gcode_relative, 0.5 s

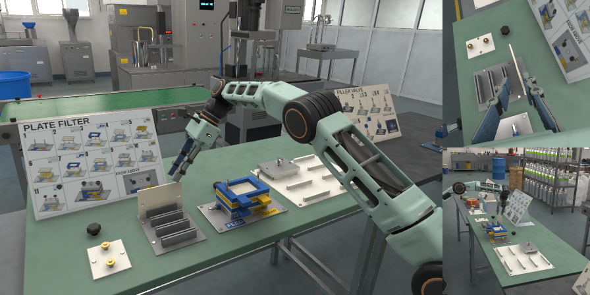R 714 145 140, 9 56 -82, 99 -16 0, 28. Base. Camera -54 510 577, 76 -52 -39, -56 -83 2

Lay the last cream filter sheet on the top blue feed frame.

G91 G1 X6.9 Y6.2 Z-3.2 A-0.3 B0.0 C3.3 S28.2
